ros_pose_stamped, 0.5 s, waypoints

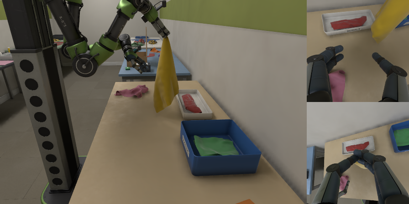R 551 -83 447, 63 18 -76, -3 -97 -25, 0, tips 0 -4 143, 12 -2 144, -12 5 146. L 437 117 217, 63 -31 -71, -39 -92 6, 69, tips 0 44 146, 12 -43 147, -12 -42 147. Base. Camera 442 -1074 524, 5 91 -40, 100 -5 0
right_pose: {position: {x: 0.5513, y: -0.0833, z: 0.4473}, orientation: {x: -0.936, y: 0.055, z: -0.328, w: 0.115}}
right_gripper: {position: 0.0000}
right_thumb: {thumb_x: 0.0000, thumb_y: -0.0040, thumb_z: 0.1435}
right_index: {index_x: 0.0115, index_y: -0.0017, index_z: 0.1444}
right_middle: {middle_x: -0.0115, middle_y: 0.0046, middle_z: 0.1462}
left_pose: {position: {x: 0.4371, y: 0.1172, z: 0.2169}, orientation: {x: 0.909, y: -0.173, z: 0.365, w: 0.101}}
left_gripper: {position: 0.0691}
left_thumb: {thumb_x: 0.0000, thumb_y: 0.0437, thumb_z: 0.1455}
left_index: {index_x: 0.0115, index_y: -0.0425, index_z: 0.1466}
left_middle: {middle_x: -0.0115, middle_y: -0.0425, middle_z: 0.1470}
base: {forward: 0.0000, left: 0.0000, turn_left: 0.000}

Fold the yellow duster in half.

right_pose: {position: {x: 0.5511, y: -0.0377, z: 0.4479}, orientation: {x: -0.939, y: 0.042, z: -0.317, w: 0.130}}
right_gripper: {position: 0.0002}
right_thumb: {thumb_x: 0.0000, thumb_y: 0.0196, thumb_z: 0.1283}
right_index: {index_x: 0.0115, index_y: -0.0188, index_z: 0.1344}
right_middle: {middle_x: -0.0115, middle_y: -0.0169, middle_z: 0.1350}
left_pose: {position: {x: 0.4355, y: 0.1037, z: 0.2213}, orientation: {x: 0.893, y: -0.188, z: 0.392, w: 0.114}}
left_gripper: {position: 0.0694}
left_thumb: {thumb_x: 0.0000, thumb_y: 0.0440, thumb_z: 0.1455}
left_index: {index_x: 0.0115, index_y: -0.0429, index_z: 0.1467}
left_middle: {middle_x: -0.0115, middle_y: -0.0429, middle_z: 0.1470}
base: {forward: -0.0001, left: 0.0002, turn_left: 0.000}
